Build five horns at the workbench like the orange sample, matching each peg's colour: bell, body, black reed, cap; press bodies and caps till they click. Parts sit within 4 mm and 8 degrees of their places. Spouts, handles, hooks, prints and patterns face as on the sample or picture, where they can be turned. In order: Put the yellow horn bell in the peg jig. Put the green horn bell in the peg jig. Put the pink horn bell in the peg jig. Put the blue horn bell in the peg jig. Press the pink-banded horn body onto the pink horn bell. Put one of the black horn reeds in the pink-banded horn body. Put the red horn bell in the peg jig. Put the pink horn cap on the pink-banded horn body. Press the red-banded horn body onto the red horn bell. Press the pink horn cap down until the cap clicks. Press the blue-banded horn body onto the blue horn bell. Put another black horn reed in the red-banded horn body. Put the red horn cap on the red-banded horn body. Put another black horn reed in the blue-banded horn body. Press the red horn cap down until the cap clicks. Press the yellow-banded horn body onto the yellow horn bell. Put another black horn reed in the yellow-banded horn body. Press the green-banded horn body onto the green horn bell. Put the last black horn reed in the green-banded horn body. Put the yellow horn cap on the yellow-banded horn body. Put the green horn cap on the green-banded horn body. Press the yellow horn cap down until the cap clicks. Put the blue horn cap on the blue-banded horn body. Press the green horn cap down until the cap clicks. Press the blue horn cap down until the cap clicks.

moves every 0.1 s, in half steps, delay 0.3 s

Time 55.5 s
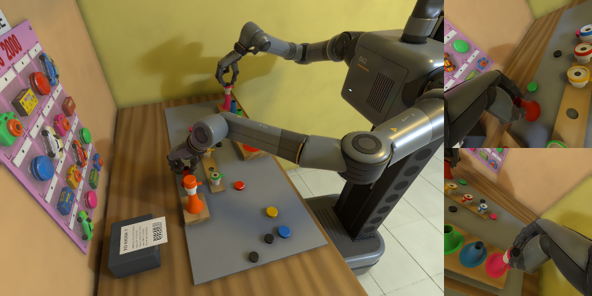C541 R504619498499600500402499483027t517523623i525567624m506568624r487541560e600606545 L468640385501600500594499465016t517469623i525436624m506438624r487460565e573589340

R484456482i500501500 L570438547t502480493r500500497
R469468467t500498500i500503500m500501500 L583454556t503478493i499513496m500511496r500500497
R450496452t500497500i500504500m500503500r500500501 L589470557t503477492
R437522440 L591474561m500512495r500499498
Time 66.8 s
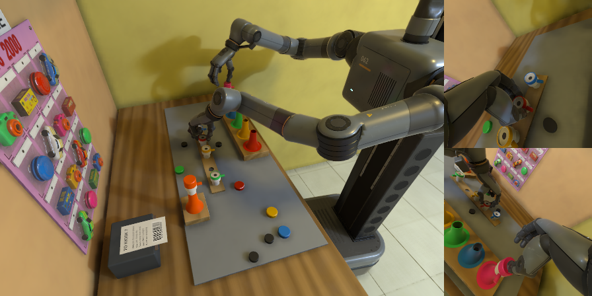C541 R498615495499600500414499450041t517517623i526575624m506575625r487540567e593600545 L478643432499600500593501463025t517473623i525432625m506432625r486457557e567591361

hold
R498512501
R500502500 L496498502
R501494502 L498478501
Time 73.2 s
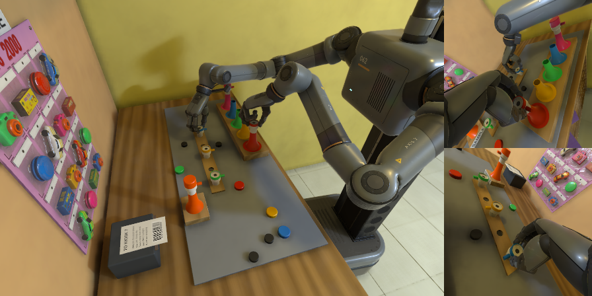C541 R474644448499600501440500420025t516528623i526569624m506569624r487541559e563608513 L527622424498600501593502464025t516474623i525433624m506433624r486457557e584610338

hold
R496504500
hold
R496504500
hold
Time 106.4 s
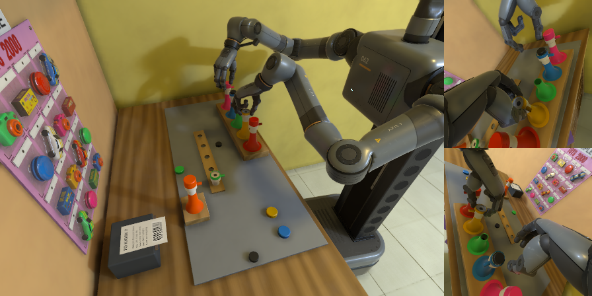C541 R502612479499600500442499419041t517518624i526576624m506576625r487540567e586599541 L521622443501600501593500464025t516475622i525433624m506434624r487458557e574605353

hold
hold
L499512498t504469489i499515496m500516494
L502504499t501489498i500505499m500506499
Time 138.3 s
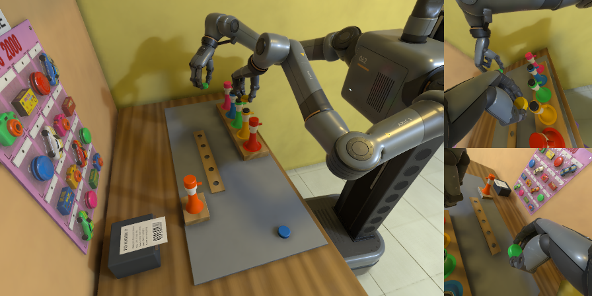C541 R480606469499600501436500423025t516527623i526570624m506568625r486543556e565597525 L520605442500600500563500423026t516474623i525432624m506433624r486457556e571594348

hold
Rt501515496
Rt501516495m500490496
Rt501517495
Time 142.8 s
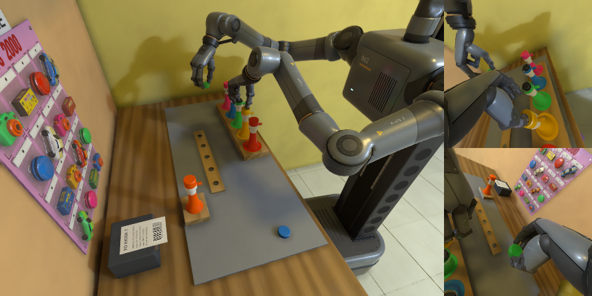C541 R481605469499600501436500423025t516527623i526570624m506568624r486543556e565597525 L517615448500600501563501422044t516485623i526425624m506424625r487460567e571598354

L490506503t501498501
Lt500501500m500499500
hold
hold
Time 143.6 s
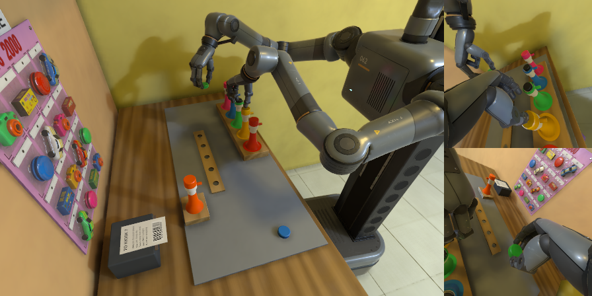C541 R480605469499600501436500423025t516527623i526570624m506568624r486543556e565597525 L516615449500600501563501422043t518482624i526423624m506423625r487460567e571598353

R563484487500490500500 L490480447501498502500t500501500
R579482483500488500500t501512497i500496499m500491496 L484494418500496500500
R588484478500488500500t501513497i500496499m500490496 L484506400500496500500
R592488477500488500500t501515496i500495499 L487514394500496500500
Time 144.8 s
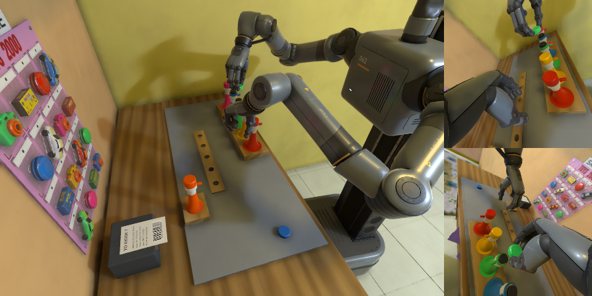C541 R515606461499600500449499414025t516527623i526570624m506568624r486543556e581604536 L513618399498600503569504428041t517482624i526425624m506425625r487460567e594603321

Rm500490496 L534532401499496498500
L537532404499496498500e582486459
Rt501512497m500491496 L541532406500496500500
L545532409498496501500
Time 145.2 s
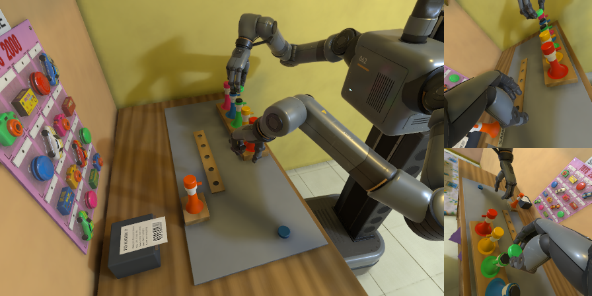C541 R515606461499600500449499414026t516526623i526570624m506568624r486543556e581604536 L519624377499600503572503430041t517482624i526425624m506425625r487460567e611603311

Rt501514497m500491497 L550536410499496498500
Rt501516496m500490497 L551536412499496498500
Rt502517495i500495499 L551538417499496498500
Rm500489496 L549542425499496498500
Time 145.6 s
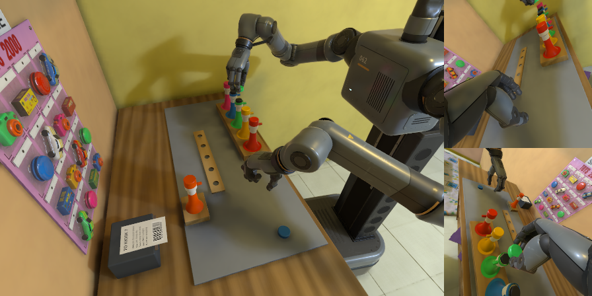C541 R515606461499600500449499414026t516526623i526570624m506567624r486543556e581604536 L528631356498600503574503433041t517482624i526425624m506425625r487460567e630599304

Rt501516496 L537540446
L523534467499498498500
L510520484
hold
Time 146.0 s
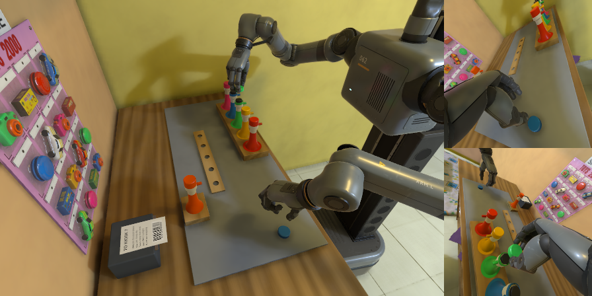C541 R515606461499600500449499414025t517527623i526570624m506568624r486543556e581604536 L539640339499600503576503435041t517482624i526425624m506425625r487460567e645596302

hold
hold
hold
R499520503 L501518502497500499500
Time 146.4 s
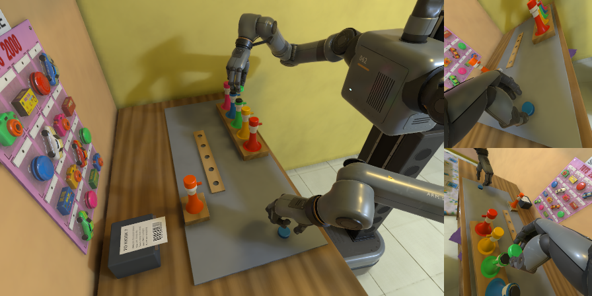C541 R515606461499600500449499414025t516527623i526570624m506568624r486543556e581604536 L541643336499600503576503435041t517482624i526425624m506425625r487460567e646596303

R497540504502498499500 L501534502495500498500
R497546504 L500536500
R497542504 L497530499
R501532502 L500526500
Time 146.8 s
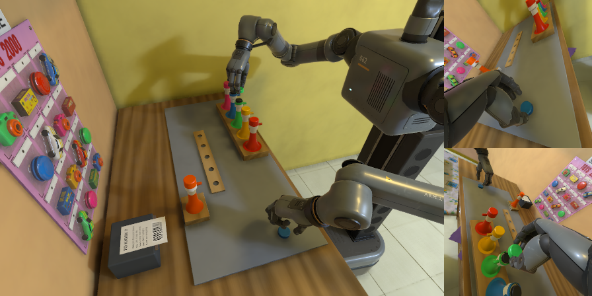C541 R515610461500600500450500413025t516527623i526570624m506568624r486543556e582605536 L541647336500600501576501435041t517482624i526425624m506425625r487460567e646597303

R500520500 L502520499
R500510500 L503514501
hold
hold
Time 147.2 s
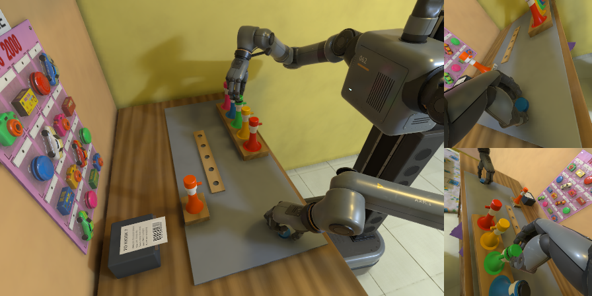C541 R515617462500600500450500413025t516527623i526570624m506568624r486543556e585608537 L541653336500600500576500435041t517482624i526425624m506425625r487460567e646600304

hold
Lt501500500
Rt501511497i500497499m500492497 Lt501497500i500502500m500503500
R500502500t500504499i500499500m500497499 L500502500t501495500i500504500m500505500
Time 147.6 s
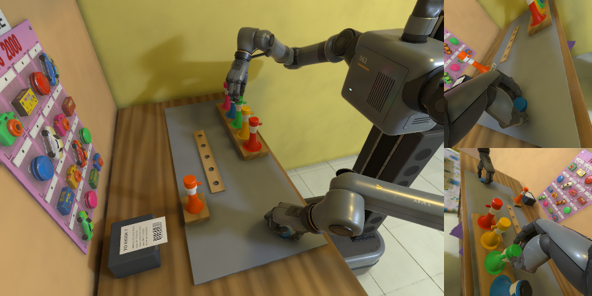C541 R515617462500600500450500413025t516527623i526570624m506568624r486543556e585608537 L541653336500600500576500435041t516482624i526425624m506425625r487460567e645600304

R500504500t500499500i500501500m500501500 Lm500505500
Rt500499500i500501500 Lt501494500i500504500m500505500
Rt500499500i500502500m500502500 Li500504500m500505500
Rt500498500i500503500m500502500 Lt500494499i500504500
Rt500493500i501506500m500506500r500499502 L498502501t500493499i500504500
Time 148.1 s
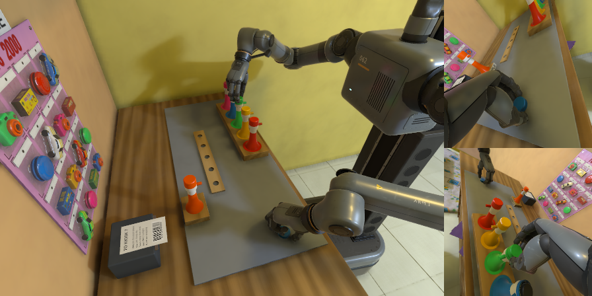C541 R515618462500600501450500413028t516525624i526571624m506569624r486543556e586608537 L541653336500600500576500435036t516481624i526428624m506429625r487460567e645600304

Ri500505501r500499505
Rr500499506 Lt501494499m500502499
R500492500i500500501r500499505 Lt502483496i500506498m500508497r500500498
R499486498t501500500i500498500r500499505 Lt503473492i499512497m500513495r500500497
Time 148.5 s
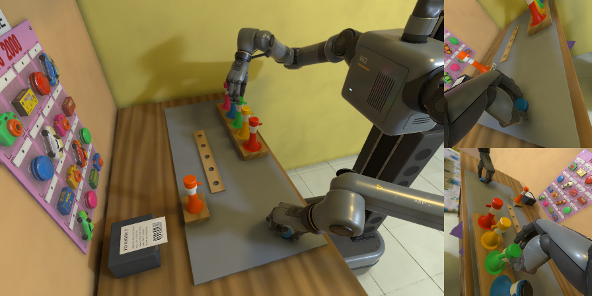C541 R515618462500600501450500413037t516521624i526575624m506573624r486542557e586608537 L541653336500600500576500435029t516479624i525432624m506433625r487460567e645600304

R498482496r500499504 Lt503473492i499513496m500513495
R497480495r500499504 Lm500513495r500500497
R493486486498500501500 Lt502476493r500500497
R490496476 Lt502478494i499511497m500511496
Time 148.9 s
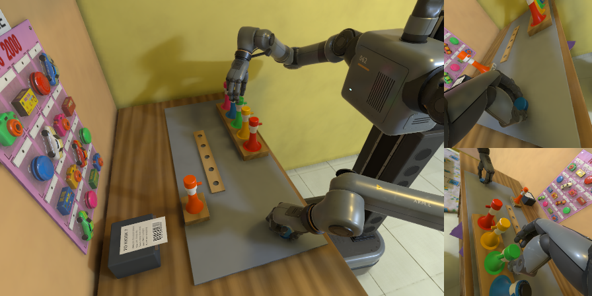C541 R515616462500600501450500413041t517518624i526576625m506576624r487541564e584607537 L541653336500600500576500435026t517476623i525433624m506435624r487460565e645600304

R488504473498498501500 Lt502481495i499509498m500509497r500500497
R486506473497498504500 Lt502483496i499508498m500508497
R492510484 Lt501485497i499507499m500507498r500500497
R497514495 Lt501487497i500506498r500499497
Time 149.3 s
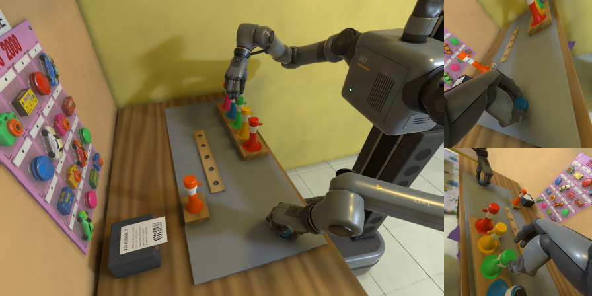C541 R513614458499600500450499413041t517518624i526576625m506576624r487540567e581607534 L541653336500600500576500435025t516476623i525433624m506435624r487460562e645600304

R498518501 Lt501488498
R496526502 Lt501492499i500504499m500505499r500499498
R496532500 Lt501491498i500505499m500505498r500499499
R494536501 Lt501488498i500506499m500506498r500499499
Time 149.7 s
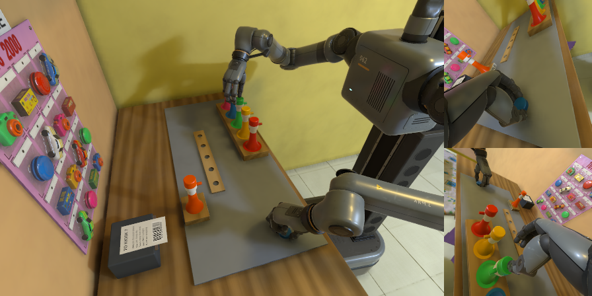C541 R512615455497600499451498413041t517518623i526576625m506576624r487540567e580607533 L541653336500600500576500435026t516476623i525433624m506434625r487459558e645600304

R495540503 Lt501489498
R495542503 Lr500499500
Rt499502501
R495538503
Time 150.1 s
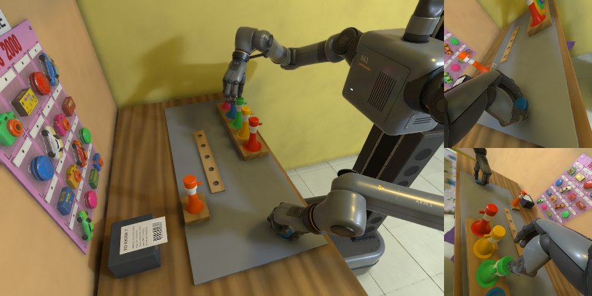C541 R511615455497600500451499413042t517517623i526576625m506576624r487540567e580607533 L542653336500600500576501435027t516476624i525433624m506435625r486458556e645600304

R496530502
R498522501 Lt500490498i500505499m500505498
R496520502
R496520502496500500500 Lt500490498i500504499
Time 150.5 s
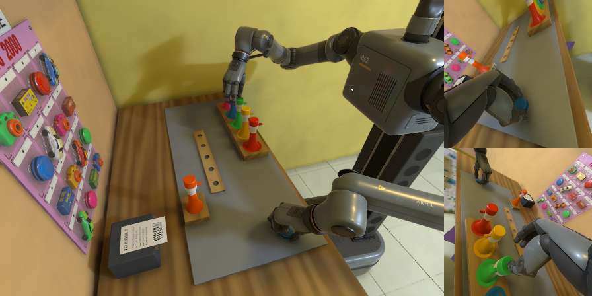C541 R511615455498600501451500413041t517518623i526576625m506576624r487540567e579607533 L542653336500600500576501435027t517477624i525433624m506435625r486457557e645600304

Rt500502501
hold
hold
hold
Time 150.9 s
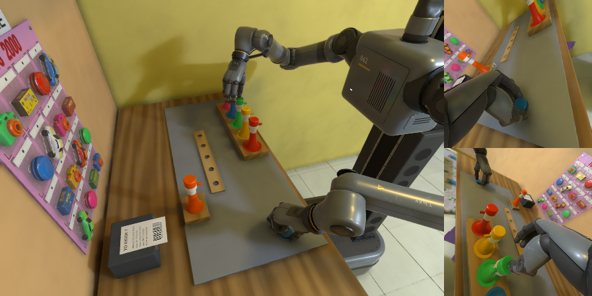C541 R511615455498600500451499413041t517518624i526576625m506576624r487540567e579607533 L541653336500600500576500435027t516477624i525433624m506435625r486457557e646600304

hold
L494504501
hold
Rt500501500
hold
Rt500501499
R498518501
R500506500
R500496500t501501500 L494492501
R500490500 L495470503t500488497i500505499
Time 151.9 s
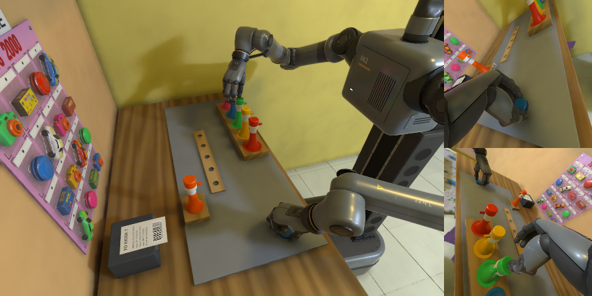C541 R511615455498600500451499413041t517518624i526576625m506576624r487540567e579607533 L541653336500600500576500436027t516477624i525433624m506435624r486457557e645600304

R500480504t501500500 L492444515m500505498
R500468513t500499500 L482430539500502500500
R495466534 L467430562t501487498i500506499m500507498
R486474564 L457446581500504500500t501486497i500507498m500508497
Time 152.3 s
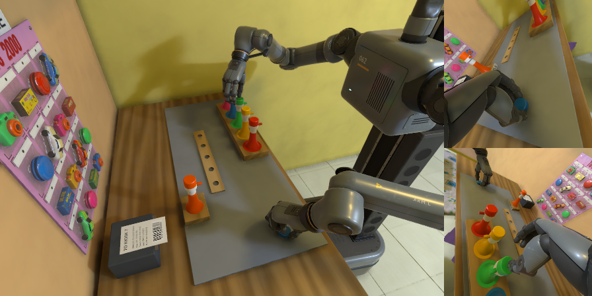C541 R511614455498600499451498413040t517519623i526576625m506576624r487540567e579606533 L540649336500600500576500436027t516477623i525433624m506435624r486457557e644598303

R488488588t500494500i500505500m500505500 L454460592t502485497
R495498602t500489500i501511500m500511500 L455468596501502502500t501486497m500507497
R506504605502500499500t500486500i501514500m500514500 L458470597501504502500t501487498i500506499
R518508603i501510500m500510500 L459470598
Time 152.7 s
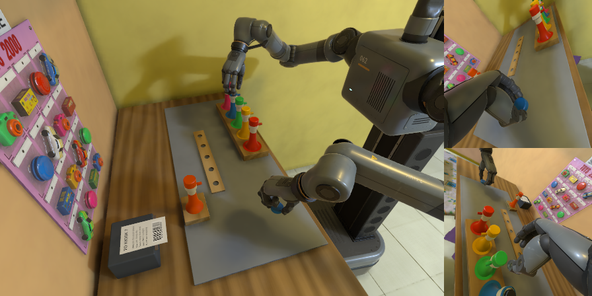C541 R510608465498600499451498413041t517518623i526576625m506576624r487540567e582604537 L533635351500600500575500434026t516476624i525433624m506435624r486457557e630599304

R527514599 L459472598501502502500t501488497m500506498
R537518596502502499500 L462472599501504502500t501489497i500505498m500505498
R548522592 L464470600t501491498i500504499m500504499
R560526584 L469470600500504500500
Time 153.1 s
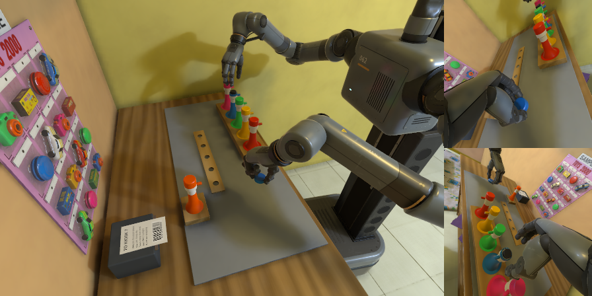C541 R512609488498600499451498413068t517505623i527589625m506589625r487540567e594605543 L523629372500600500573500432026t516477624i525433625m506435624r486457557e612603310

R565532576501500497500 L472470601t501488498i500505499m500506498
R567536567503500496500 L472470601501504502500t502486497i500507498m500507497
R557540552 L473470603
R539538531 L477470602501504502500t501487497
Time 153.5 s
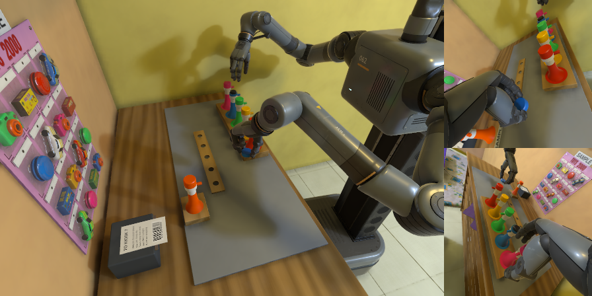C541 R523614507498600499450498414070t517504623i528590625m506590625r487540567e611610546 L516622394501600500571499430027t516477623i525433624m506434625r486457557e594603322

R523530517 L480470603t501487497m500506498
R510516506 L482472604503504501500
L485472605t501486497m500507498
L490472605501504502500
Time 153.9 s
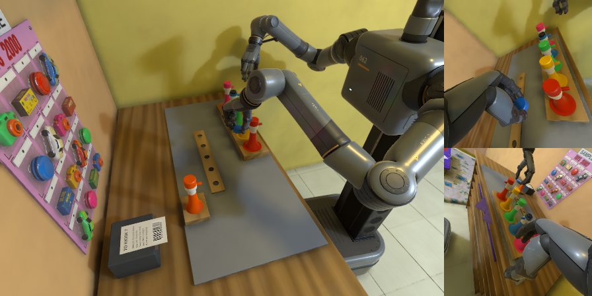C541 R533622517499600500450500414070t517504623i528590625m506590625r487540567e622615544 L510616417500600500569500428026t516477624i525433624m506435624r486457557e579599336

L494472605
L498472607501504502500
L500476608501504502500
L502478607501504502500e480462583
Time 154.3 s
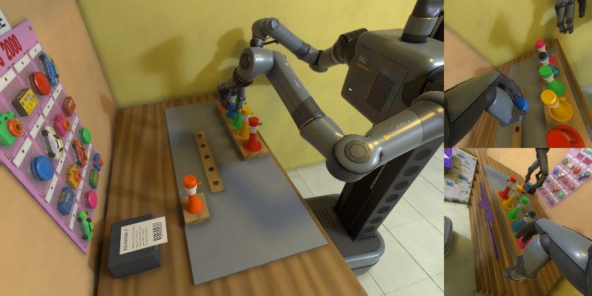C541 R534623517500600500450500413070t517504623i528590625m506590625r487540567e622615544 L507610440500600500567500426026t516476624i525433624m506435624r486457557e569594354

L507482607500504500500e484444576
L509488604502504499500e491446573
L510498587503504501500t501487497i500506499m500506498e499470566
L509512561
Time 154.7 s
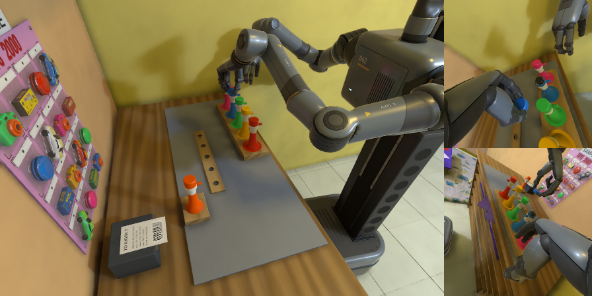C541 R534623517500600500450500413070t517504623i528590625m506590625r487540567e622615544 L508605463500600500565500424026t516476624i525433624m506435624r486457557e565584372

L506518533
L501510511t501488498
hold
Lt501489498
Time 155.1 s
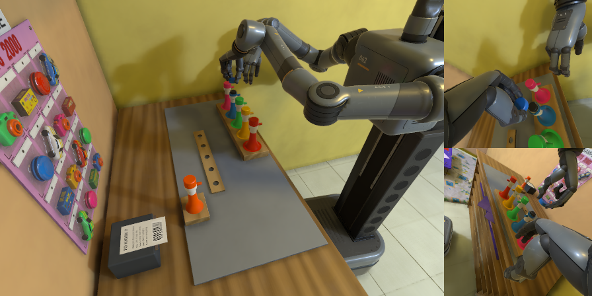C541 R534623518500600500450500413070t517504623i528590625m506590625r487540567e622615544 L510606480500600500564500423026t516476623i525433625m506435625r486457557e565580383

Lt501490498i500505499m500505498
hold
L500500500t501491498i500504499
hold
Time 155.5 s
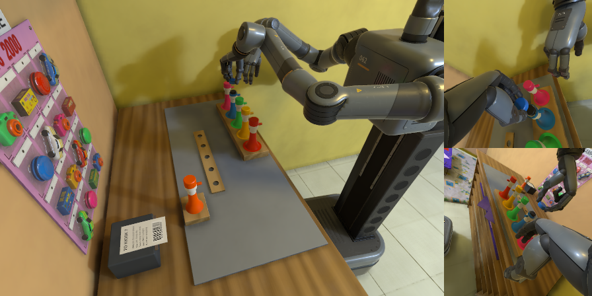C541 R534623517500600500450500413070t517504623i528590625m506590625r487540567e622615544 L510606481500600500564501423027t516477624i525433625m506435625r486457557e565581383

Lm500504499
hold
Lt501489498i500505499m500505499
L504498498m500506498
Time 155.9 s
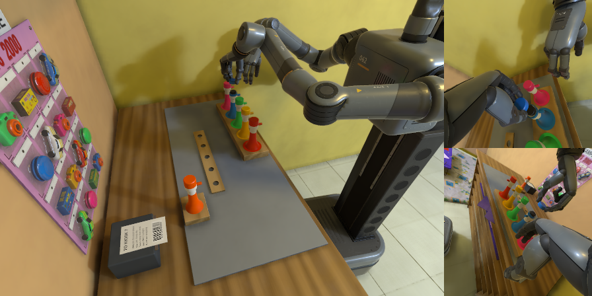C541 R534623517500600500450500413070t517504623i528590625m506590625r487540567e622615544 L510606481500600501564501423027t516477624i525433625m506435624r486457557e565581383

hold
L502498499t501490498
hold
hold
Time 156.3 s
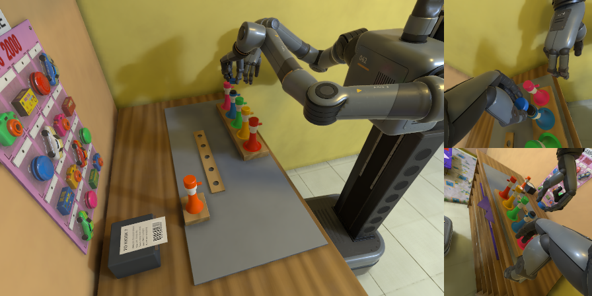C541 R534623517500600500450500413070t517504623i528590625m506590625r487540567e622615544 L510606481500600501564501423027t516477624i525433625m506435625r486457557e565581383

L500518500
L499538498498500501500
L498544496
L499538498
L500530500
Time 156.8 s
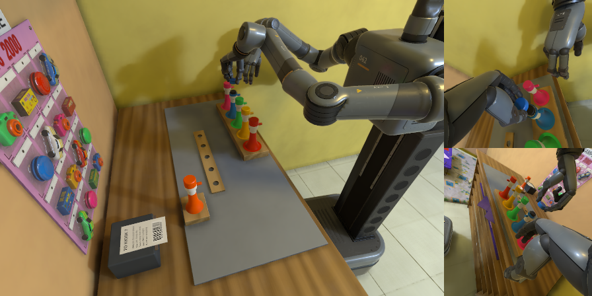C541 R534623517500600500450500413070t517504623i528590625m506590625r487540567e622615544 L510609481500600500564500423027t516477624i525433625m506435625r486457557e565583383

L500520500
hold
hold
hold
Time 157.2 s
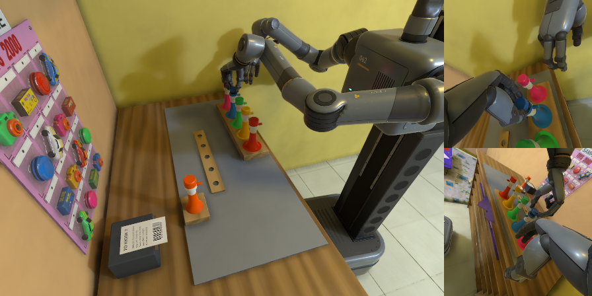C541 R534623517500600500450500413070t517504623i528590625m506590625r487540567e622615544 L510616481499600500564500423027t516477624i525433625m506435625r486457557e566586382

L500502500t500495499i500502499m500503499
L500504500t500499500i500501500m500501500
Lt500501500i500499500m500499500
Lt500501500i500498500m500498500
Lt500502500i500497500m500497500
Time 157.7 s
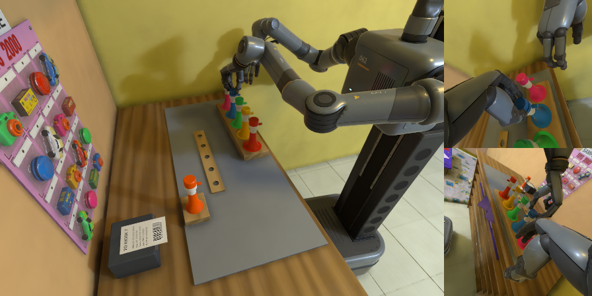C541 R534623517500600500450500413070t517504623i528590625m506590625r487540567e622615544 L510617481499600500564500423027t516477624i525433624m506434625r486457557e566587382

Lt500503500i500497500m500497500
Lt500506500i501494500m500491500r500501504
Lt501503500m500493500r500502506
L501492497r500503507
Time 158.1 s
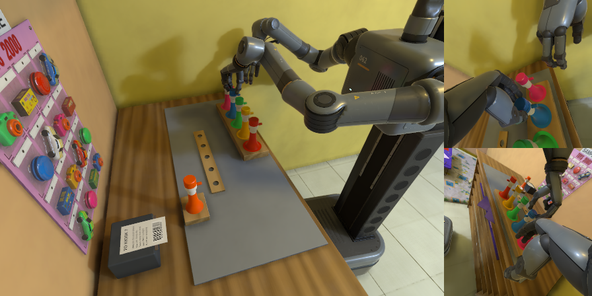C541 R534623517500600500450500413070t517504623i528590625m506590625r487540567e622615544 L510618481499600500564500423032t516479624i526430625m506432625r486457557e566587382

L501484497r500502506
L503480496t500499500
L506480495r500500503
L511488487
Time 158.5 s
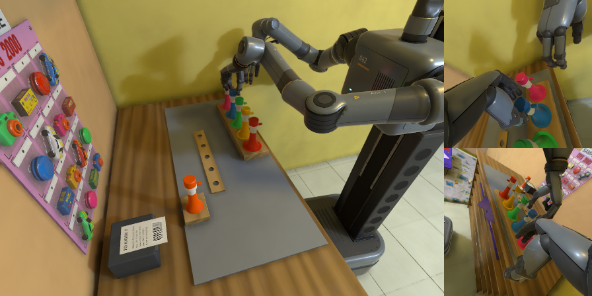C541 R534623517500600500450500413070t517504623i528590625m506590625r487540567e622615544 L510616480499600500564500423042t517483624i526425625m506425625r487460563e566586382

L518496482
L521502475
L520506478
L511512487
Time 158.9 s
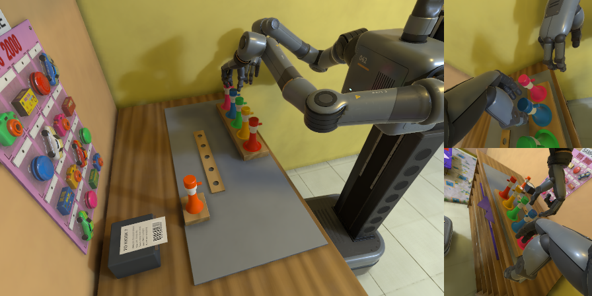C541 R534623517500600500450500413070t517504623i528590625m506590625r487540567e622615544 L512613479499600500564500423041t517482624i526425625m506424625r487460567e565586379

L503516496499502498500
L498520501
L498526501499500498500
L497534499
